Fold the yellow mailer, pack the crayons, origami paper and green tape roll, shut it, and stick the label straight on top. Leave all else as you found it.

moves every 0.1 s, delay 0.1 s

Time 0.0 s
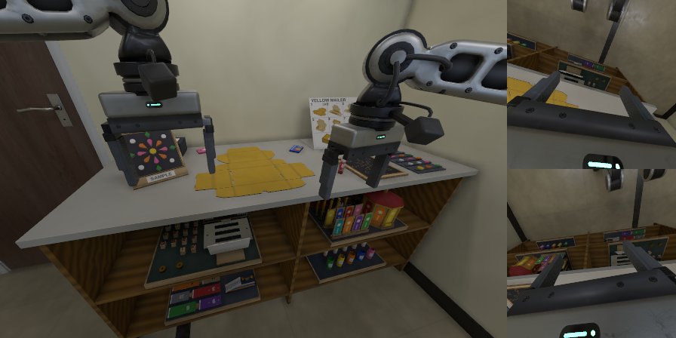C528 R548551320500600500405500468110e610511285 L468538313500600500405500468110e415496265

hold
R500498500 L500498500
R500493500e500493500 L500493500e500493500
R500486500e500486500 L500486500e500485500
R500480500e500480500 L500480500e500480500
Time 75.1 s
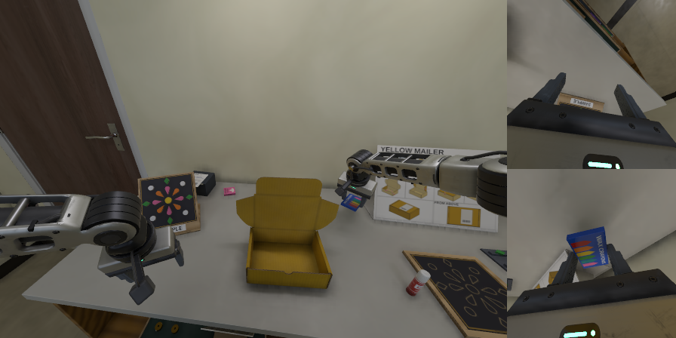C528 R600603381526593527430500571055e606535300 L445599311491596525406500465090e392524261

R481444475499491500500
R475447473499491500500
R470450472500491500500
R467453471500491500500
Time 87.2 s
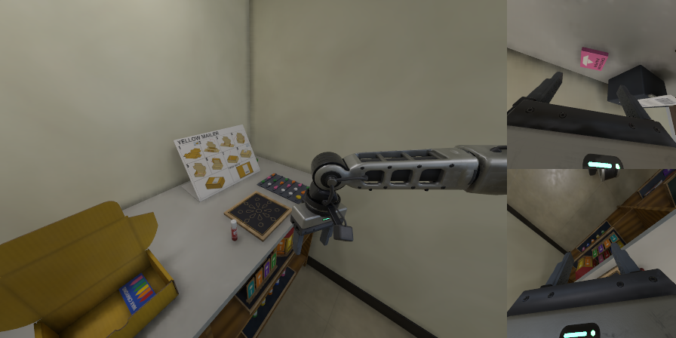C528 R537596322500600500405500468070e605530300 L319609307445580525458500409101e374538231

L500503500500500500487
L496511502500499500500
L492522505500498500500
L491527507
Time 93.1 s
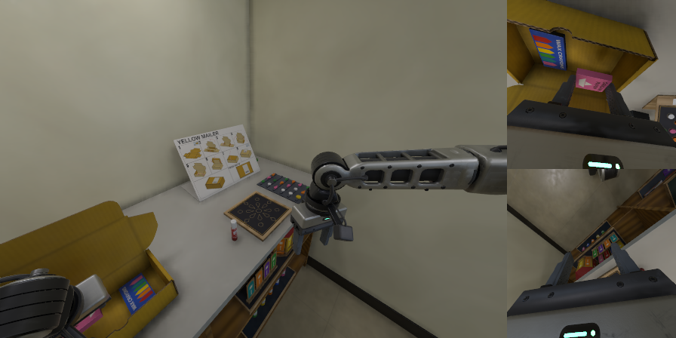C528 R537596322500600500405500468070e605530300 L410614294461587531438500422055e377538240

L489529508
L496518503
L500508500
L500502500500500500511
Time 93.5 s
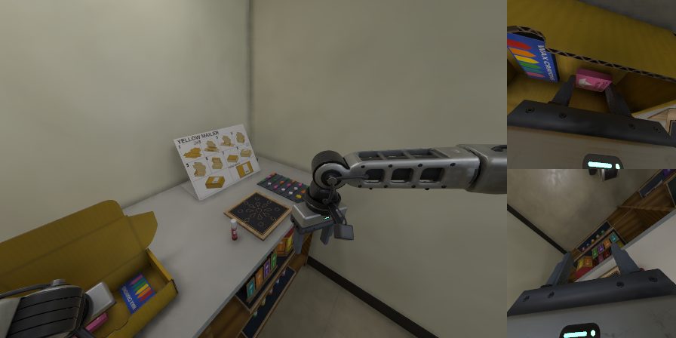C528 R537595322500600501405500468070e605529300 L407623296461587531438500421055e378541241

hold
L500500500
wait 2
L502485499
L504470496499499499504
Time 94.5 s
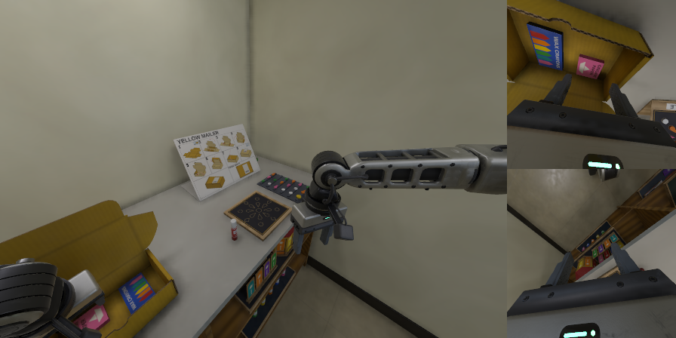C528 R537596322500600500405500468070e605529300 L412604288472594519445501416070e374532229

L498472472492493487500
L499490489
hold
hold
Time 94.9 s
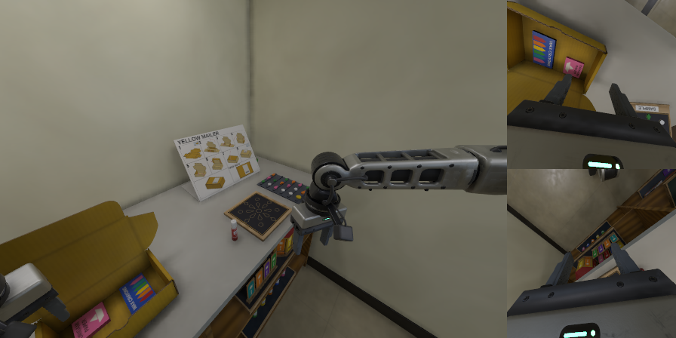C528 R537596322500600500405500468070e605530300 L412594278485599509452501412070e373531219

hold
L500500500
B500500498
B500500492
B500500482
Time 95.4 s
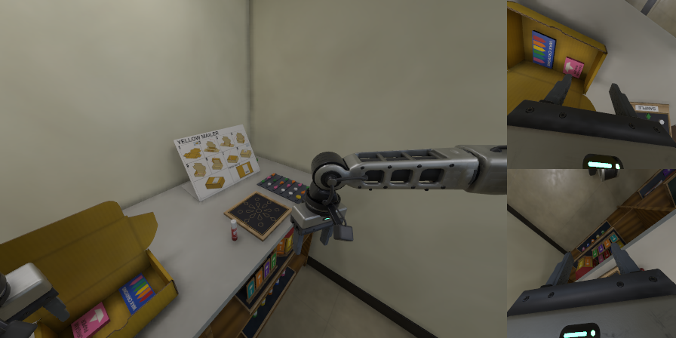C528 R537596322500600500405500468070e605530299 L412594278485599508452500412070e373531220

B500500472
R501500500 B500500462
L501500501 B500500454
B500500446
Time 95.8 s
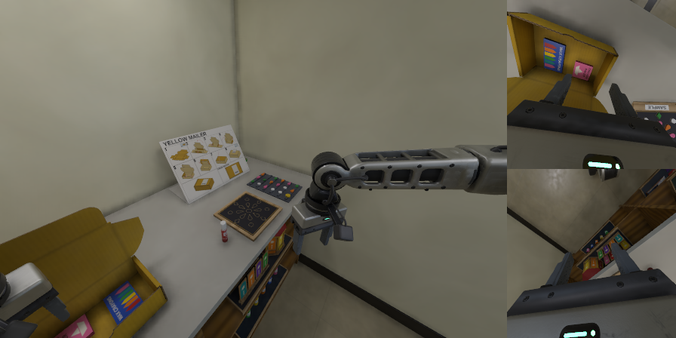C528 R537596322500600500405500468070e606530298 L412594278485599508452500412070e373531222

B500500439
B500500433
B500500428
R501500500 L500500500500501500500 B500500424
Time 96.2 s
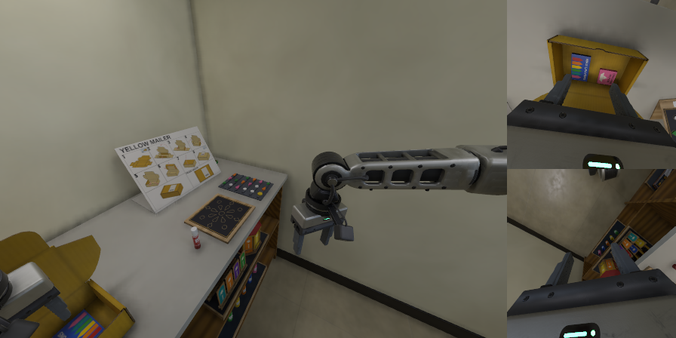C528 R537596322500600500405500468070e607530297 L412594279485599508452500412070e373531224

B500500420
B500500418
B500500418
B500500418
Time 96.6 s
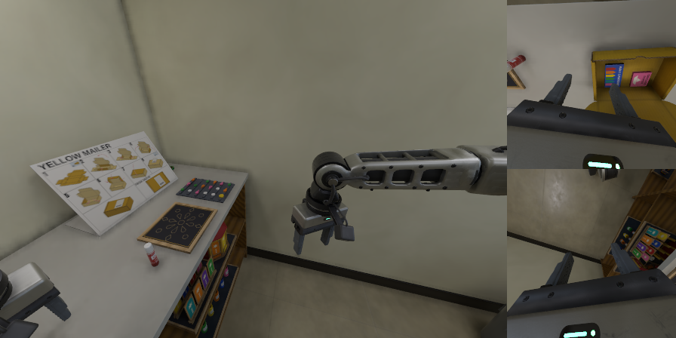C528 R537596322500600500405500468070e608530296 L412594279485599508451500413070e373531224

B500500419
B500500422
B500500427
B500500432
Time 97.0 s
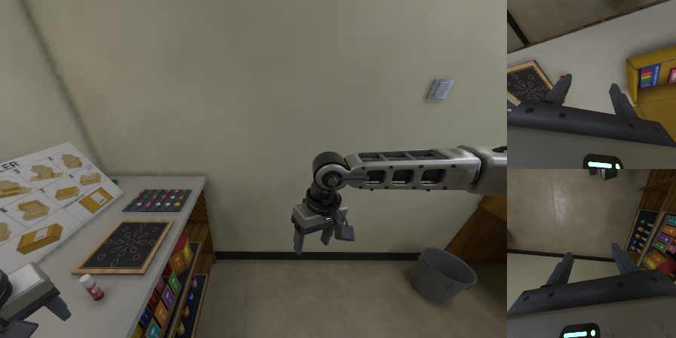C528 R537596322500600500405500468070e607530296 L412594279485599508451500413070e373531223

B500500437
B500500443
B500500451
R499500500 B500500460
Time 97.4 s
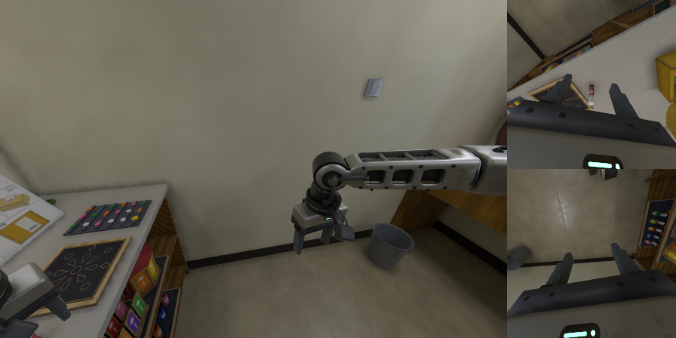C528 R537596322500600500405500468070e606530298 L412594279485599508451500413070e373531222

B500500469
B500500479
L499500499 B500500488
R499500500 L499500499500499500500 B501500496
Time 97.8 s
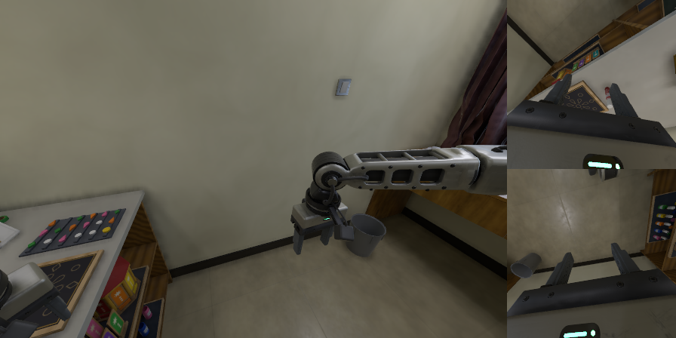C528 R537596322500600500405500468070e605530299 L412594279485599508451500413070e373531220

B506500500
B514500501
B522500500
B530500499
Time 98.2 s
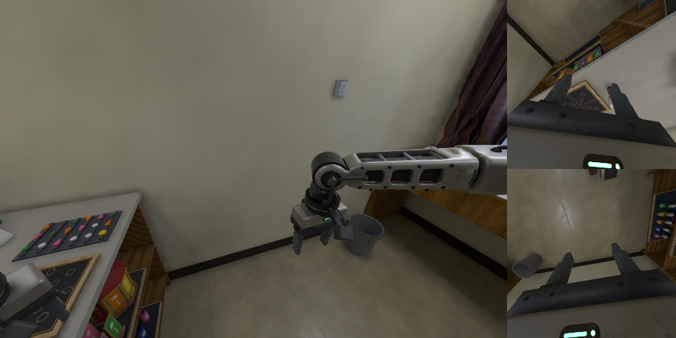C528 R537596322500600501405500468070e604530301 L411594279485599508452500412070e372531221

B537500499
B543500499
B549500500
B555500500
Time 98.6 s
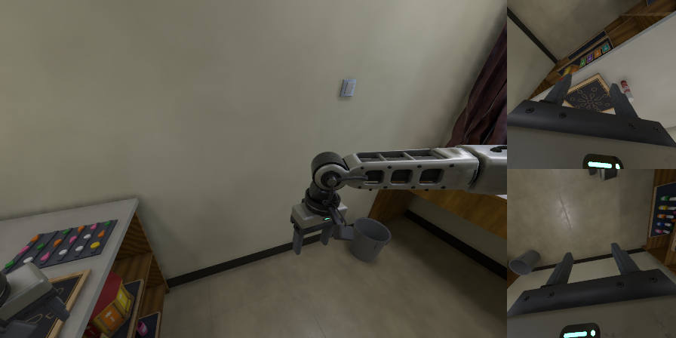C528 R537596322500600501405500468070e604530302 L412594278485599508452500412070e372531222

B560500499
B564500499
B567500499
B570500499
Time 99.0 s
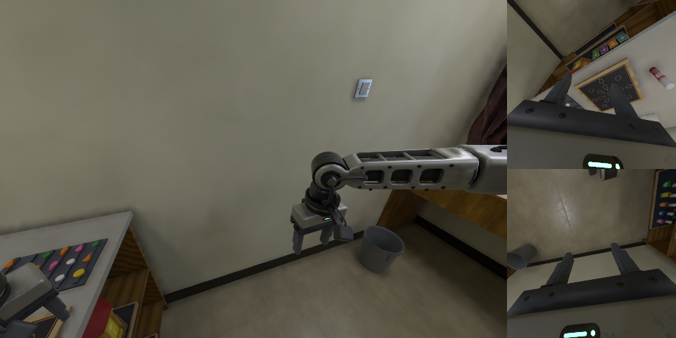C528 R537596322500600501405500468070e604530303 L412594278485599508452500412070e372531223

B572500499
B573500499
B573500499
B572500499
